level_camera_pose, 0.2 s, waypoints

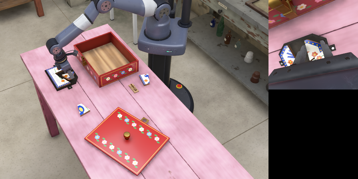R -374 1319 1408, 22 97 11, 47 0 -88, 45. Base. Camera 1363, -1 72 70, 100 1 0
R406830602522597511547500412045 B500500500

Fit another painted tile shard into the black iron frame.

R407831602522597511547500412036 B501499500
